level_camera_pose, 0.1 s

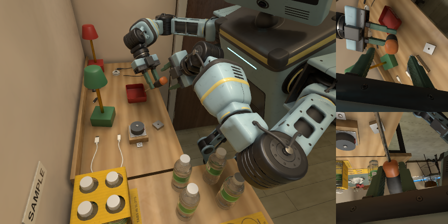R -24 450 665, 46 71 -54, 76 1 66, 27. L 27 371 598, -47 71 53, 46 71 -54, 65. Base. Camera 631, 5 67 74, 100 -7 0
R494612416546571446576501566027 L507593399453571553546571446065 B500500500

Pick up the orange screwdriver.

R494612417546571446576501566000 L507593400453571553546571446065
